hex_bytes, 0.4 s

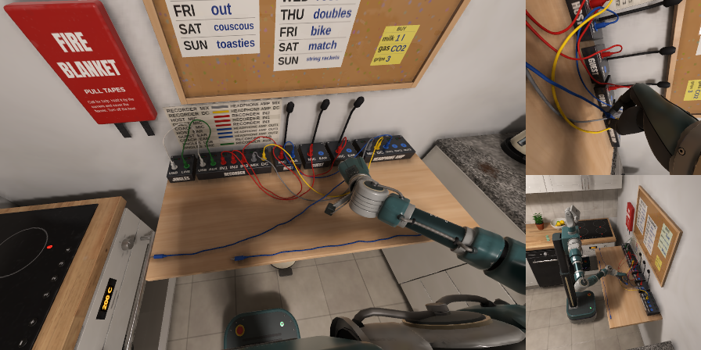R 312 526 414, 56 72 41, -37 -22 90, 0, tips 13 36 125, 16 57 126, 7 45 63, -10 43 56, -22 42 51. Base. Head -7 52. Camera 1528, 0 78 62, 100 0 0

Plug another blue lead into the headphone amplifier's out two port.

798AAC9387F68367F7FFF800800800800800800800800800800800800800800800800800800800800
